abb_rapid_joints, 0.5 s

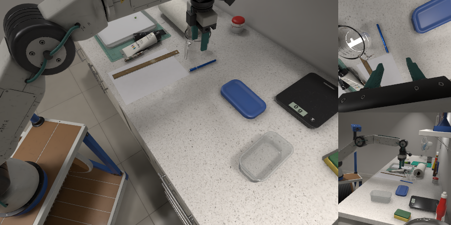R joints -45 45 48 0 87 12, 773 515 175, -1 0 -100, 56 -83 0, 58. Camera 817 -83 626, -16 53 -83, 98 20 -7
MoveAbsJ [-45.4,45.5,47.8,0.1,87.1,11.6], vmax, fine, tool0;
g_MoveTo 57.6;

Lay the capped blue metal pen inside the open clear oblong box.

MoveAbsJ [-46.3,60.1,28.4,0.1,91.4,8.8], vmax, fine, tool0;
